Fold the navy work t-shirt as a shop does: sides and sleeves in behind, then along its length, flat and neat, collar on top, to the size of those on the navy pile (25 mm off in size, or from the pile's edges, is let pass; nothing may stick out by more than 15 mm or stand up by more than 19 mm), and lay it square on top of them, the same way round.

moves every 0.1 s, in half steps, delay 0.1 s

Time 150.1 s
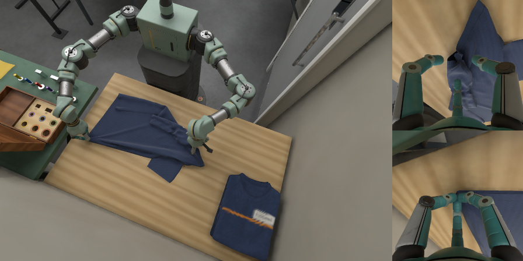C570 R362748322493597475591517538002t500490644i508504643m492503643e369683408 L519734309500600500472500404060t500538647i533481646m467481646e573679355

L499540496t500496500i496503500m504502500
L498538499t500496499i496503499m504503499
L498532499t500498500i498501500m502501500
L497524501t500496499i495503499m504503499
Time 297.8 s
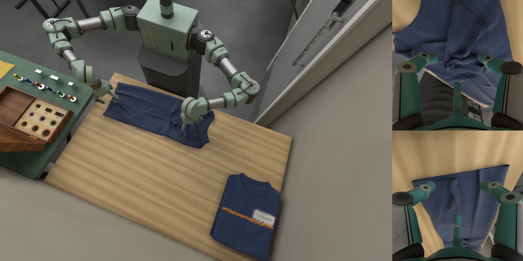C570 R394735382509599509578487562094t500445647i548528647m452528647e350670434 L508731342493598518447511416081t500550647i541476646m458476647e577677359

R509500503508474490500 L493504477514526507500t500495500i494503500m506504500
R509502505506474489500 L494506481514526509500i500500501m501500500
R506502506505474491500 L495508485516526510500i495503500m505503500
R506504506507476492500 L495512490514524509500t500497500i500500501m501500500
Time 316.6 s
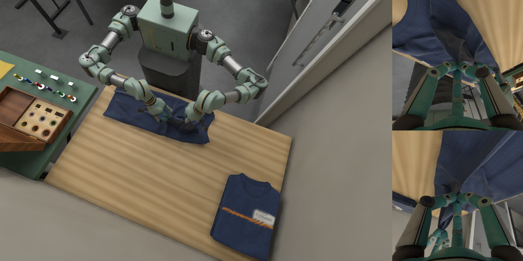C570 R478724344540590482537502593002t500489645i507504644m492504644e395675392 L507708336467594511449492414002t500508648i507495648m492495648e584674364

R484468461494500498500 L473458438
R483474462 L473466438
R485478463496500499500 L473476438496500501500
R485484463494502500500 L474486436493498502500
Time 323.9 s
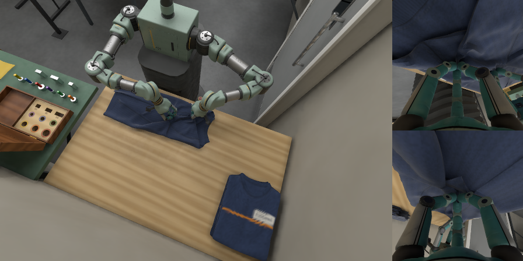C570 R484744356539591484537500593002t500489645i507504644m492504644e396688392 L516743358468594512449494414001t500508648i507495648m493494648e600687378

hold
hold
hold
R501498504 L499498508
R502498507 L502498513
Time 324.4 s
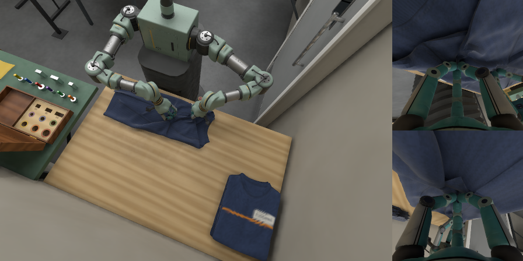C570 R484744356539591484537500593002t500489645i507504644m492504644e396688392 L516744359468594512449494414001t500508648i507495648m493494648e600687378

L502500518
R501498509t500507497 L502498518
R500494506t500503499i497498498m504499498 L502496513t500490494i488508492m510508492
R501490504t500497501i503502501m498502501 L501492509t500495497i494504496m505505496
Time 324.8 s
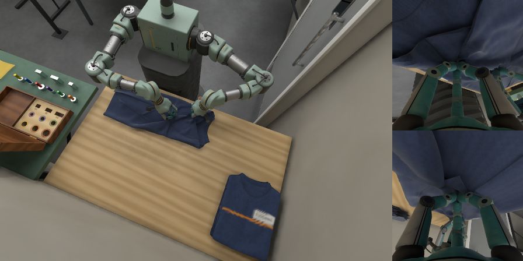C570 R484745357539591485537500593002t500489645i507504644m492504644e396688392 L517744361468594512449493414001t500508648i507495648m493494648e601687379

R497484501t500484502i516509503m486509503 L501486504t500508498i507497498m493498498
R497480503t500492502i509505503m492505503 L501482503t500502498i501500498m498501499
R494476504t500487501i514508502m487508502 L503478503t500509498i508496498m490497499
R494472504t500497500i504502501m496502501 L505474504t500503500i503498500m496498501
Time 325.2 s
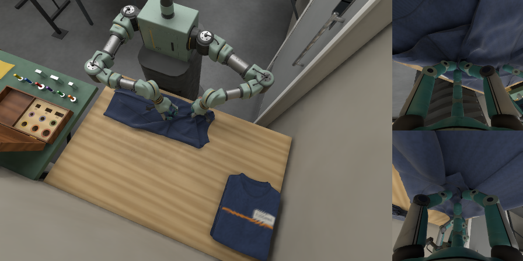C570 R484742357539591484537500593026t500479647i518510647m482510647e395686392 L517742361468594512449493414008t500513646i510494646m490494646e602686380

R492466506t500490500i510506500m490506500 L506470502t500511500i510494500m490494500
R492462506t500484500i514508500m486508500 L506464500t500516501i515491501m486491501
R489456507t500477500i520512500m480512500 L507456498t500523500i521488500m480488500
R487452508i516509500m484509500 L509450499t500526500i523487500m477486500
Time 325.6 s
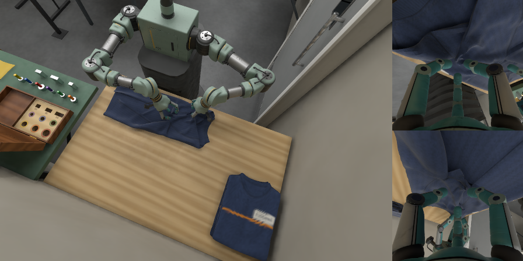C570 R482736358539591484537500593058t500462647i532518647m468518647e394683392 L519737361468594512449493414042t500530647i525486647m476486647e602685381

R487454508 L509452499
R487460508t500497500 L509458499t500510500i510494500
R491474507
L502484501
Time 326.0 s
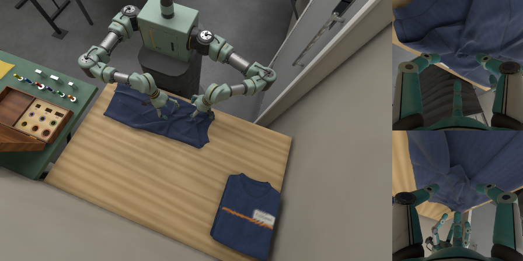C570 R480730359539591484537500593079t500452647i541524647m459524647e392678393 L520730360468594512449493414079t500548647i541476647m459476646e603683381

Lm499500500
R499496502
L499498504
hold
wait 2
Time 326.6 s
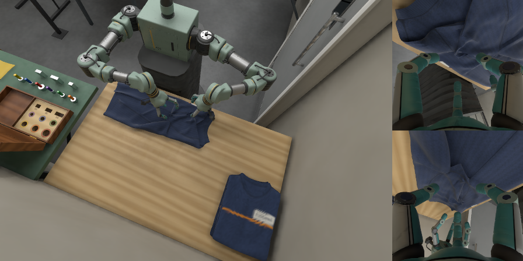C570 R480729358539591484537500593079t500452647i541524647m459524647e392678394 L520730360468594512449494414079t500548647i541476647m459476646e603683381

L499498502
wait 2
L499498502 B500496500
B500484500
B500468500
L489494507501502498500 B500454501
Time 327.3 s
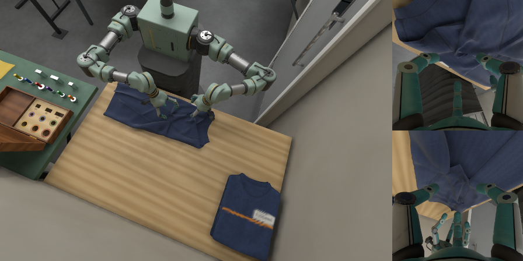C570 R478730359538591485537500593080t500452647i541524647m459524647e386678396 L518730361467594512449494414079t500548647i541476647m459476646e597683383

B500446501
B500443500
B500448500
R509500499500500500500 B500459500
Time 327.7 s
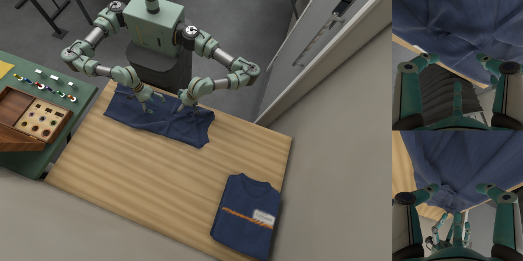C570 R453729369539591484537500593080t500452647i541524647m459524647e365678404 L493729371468594513448494415079t500548647i541476647m459476646e576683391

B500475500
hold
hold
R506498500
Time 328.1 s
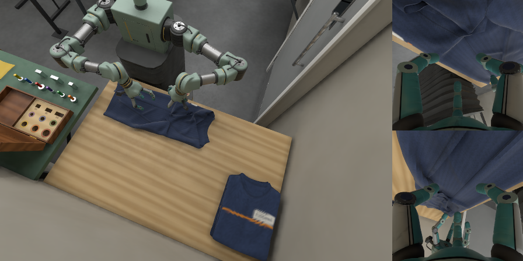C570 R448729371539591484537500593080t500452647i541524647m459524647e360678406 L488730373468594513448494414079t500548647i541476647m459476646e571683394

hold
hold
hold
hold
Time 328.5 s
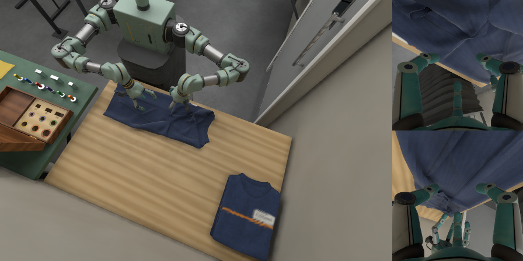C570 R448729371539591484537500593080t500452647i541524647m459524647e359678406 L488730373468594513449494414079t500548647i541476647m459476646e570683394

hold
hold
hold
hold
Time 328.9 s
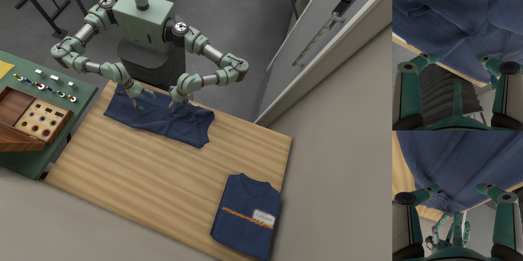C570 R448729371539591484537500593080t500452647i541524647m459524647e360678406 L488730373468594513449494414079t500548647i541476647m459476646e571683394

hold
R494496500500498500500 L494496504501498498500
R490496499499494502500 L490496509501494498500
R477494492501490503500 L480494516501486496500
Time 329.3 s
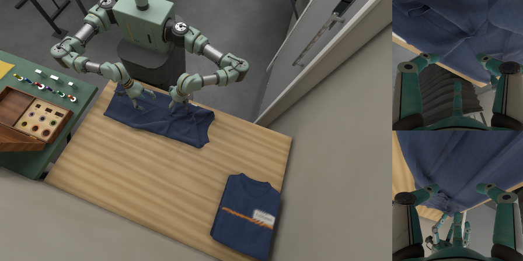C570 R448729371539591485536500593080t500452647i541524647m459524647e359678406 L488730373468594513449495414079t500548647i541476647m459476646e570683393

R467494486502484505500t500501500 L467492522503480492500t500499500
R454492480502478507500 L453490530504472489500
R445492476503472510500i498499500m502499500 L443490535503464486500i499501500m501501500
R437490474502468511500i499500500m501500500 L436490539503458484500m501500500
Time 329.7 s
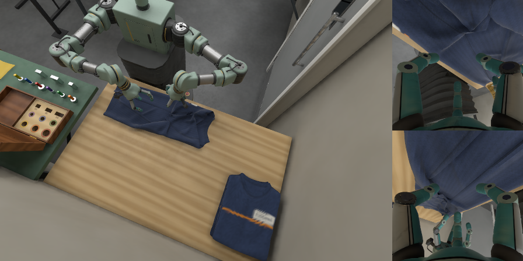C570 R442729368538592489527500596079t500453647i541524647m459524647e357676407 L482729377471595511460498408079t500547647i541476647m459476646e565683387

R435490475504466512500t500501500 L431490541503456484500t500499500m501501500
R436490478504466512500 L428490543506454483500
R439492481504464512500i499499500m501499500 L426492542506454483500i499501500m501501500
R442494484504464512500 L426492542506454483500i499500500
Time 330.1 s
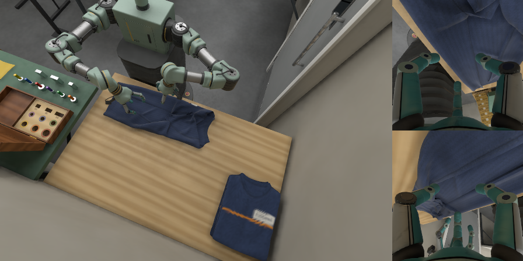C570 R431728364533595499508499600077t500453647i540524647m460524647e357672408 L471728383478597507484503401077t500547647i540477647m459477647e551681375

R445494487504464512500t500501500 L425494539505454485500t500499500i499501500m501501500
R448496490502464511500 L425494539505454485500i499500500m501500500
R451496494500462513500i499499500m501499500 L425496539505454487500e374488450
R454498499498460512500i499500500 L423498539502454488500
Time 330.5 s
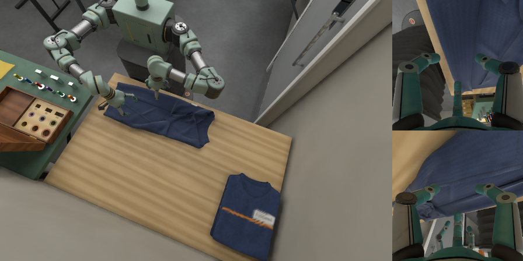C570 R422727362526596507487496599076t500454647i540523647m460523647e358668408 L459727389486599505511506401076t500546647i540477647m460477647e530680364

R455498501498460512500t500501500i498499500m502499500 L421500538500454489500t500499500i499501500m501501500
R456500504496458511500i499500500m501500500 L419500538500452489500m501500500
R456502504495458513500t500501500i498499500m502499500 L420500536499452491500m501501500
R458502505495458513500i500500499m500500499 L420500534501452492500
